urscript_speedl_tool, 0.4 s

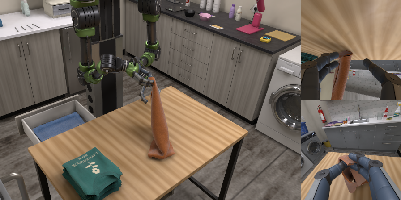R 39 711 1224, 81 34 -47, -52 6 -85, 0, tips 0 -6 144, 12 3 146, -12 3 145. L 53 930 1391, 24 65 -73, 95 0 31, 55, tips 0 37 146, 12 -35 146, -12 -36 146. Base. Camera 1851, 3 56 83, 100 -5 0

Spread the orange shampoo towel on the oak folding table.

speedl(in_tool([-0.009, -0.005, -0.016, 0.06, -0.02, -0.02]), a=5) # right
rq_move(255) # right
set_thumb([0.000, 0.000, 0.000]) # right
set_index([0.000, 0.000, 0.000]) # right
set_middle([0.000, 0.000, 0.000]) # right
speedl(in_tool([0.001, -0.014, 0.004, 0.01, 0.02, 0.00]), a=5) # left
rq_move(143) # left
set_thumb([0.000, 0.000, 0.000]) # left
set_index([0.000, 0.000, 0.000]) # left
set_middle([0.000, 0.000, 0.000]) # left
set_base([0.000, 0.000, 0.000])
